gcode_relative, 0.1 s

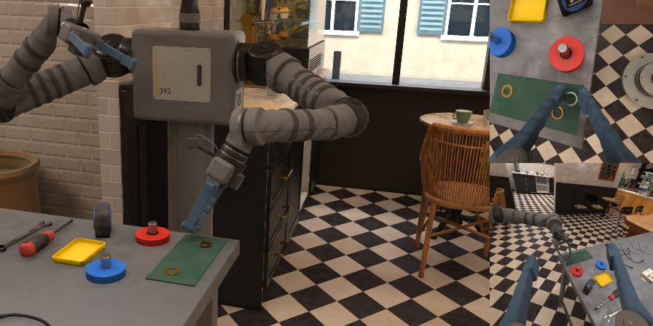R 422 -80 1252, 52 81 -29, 85 -44 29, 124. L 600 181 917, 23 -44 -87, -96 5 -28, 25. Camera 1719 502 1399, -94 -18 -28, -19 98 3

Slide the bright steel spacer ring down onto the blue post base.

T2 G91 G1 X2.2 Y-1.2 Z1.5 A-0.2 B0.1 C1.0 S19.3
